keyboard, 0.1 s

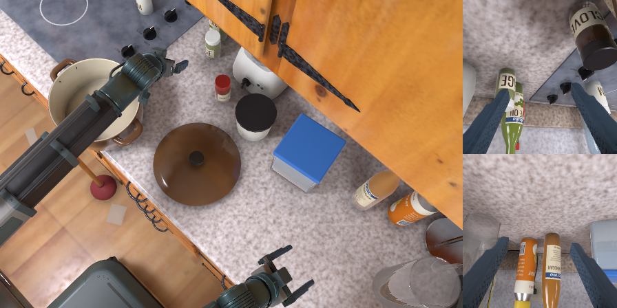R 182 1061 90, 61 71 36, -52 0 86, 80. L -140 1079 639, 16 78 60, -97 0 26, 80. Camera 1209, 3 95 32, 100 -3 0

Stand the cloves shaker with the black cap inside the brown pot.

L> a8 w1 e4
